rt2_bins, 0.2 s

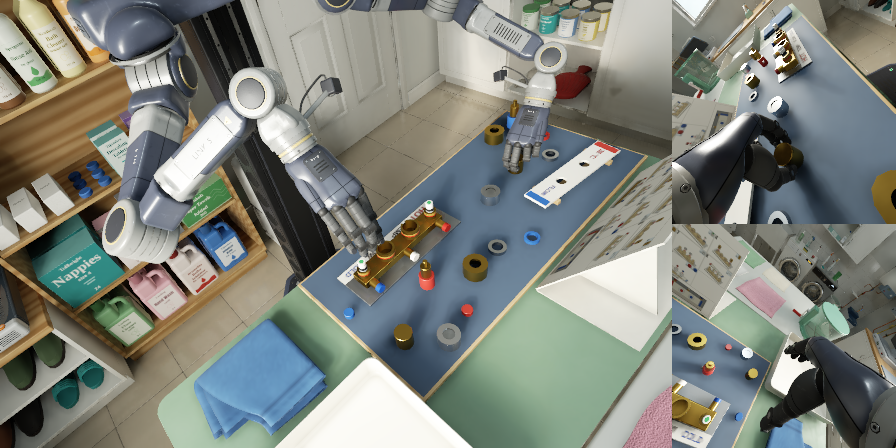R 493 -152 301, 0 0 -100, 100 0 0, 96, tips 15 -12 123, 21 106 124, 4 106 125, -13 107 122, -28 104 102. L 464 373 42, 0 0 -100, -21 98 0, 28, tips 15 -26 124, 24 -69 125, 5 -68 125, -10 -40 63, -21 -39 57. Base. Camera 894 -388 780, -62 33 -71, 64 74 -22

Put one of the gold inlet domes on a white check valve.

0 128 128 128 128 128 128 0 128 128 128 128 128 128 128 128 128 128 128 128 128 128 128 128 127 133 128 128 132 221 128 127 128 128 128 128 128 129 128 128 128 127 128 128 128 128 128 128
